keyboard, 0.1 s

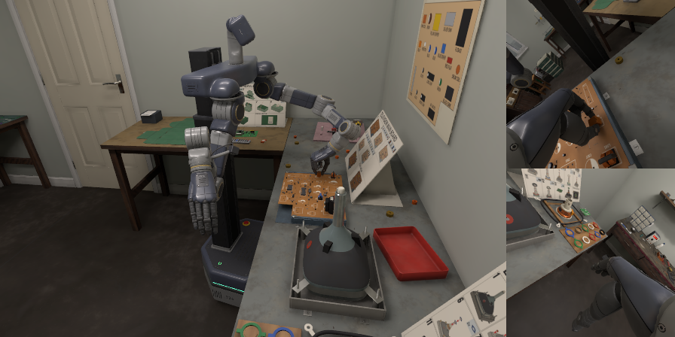R -149 524 716, 0 100 0, 14 0 -99, 96, tips 15 -12 123, 21 106 124, 4 106 125, -13 107 122, -28 104 102. L 257 649 1187, 0 100 0, 98 0 -20, 4, tips 16 -33 124, 17 -58 126, 6 -45 63, -10 -43 56, -22 -42 51. Base. Camera 1443, -3 46 89, 100 6 0

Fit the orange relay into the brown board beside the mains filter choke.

L> x4
